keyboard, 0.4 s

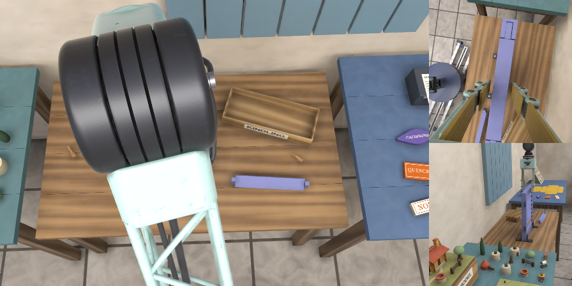R -186 1026 483, -12 99 -1, -4 0 100, 54. Camera 1428, 0 93 37, 100 0 0

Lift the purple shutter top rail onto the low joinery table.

> x40
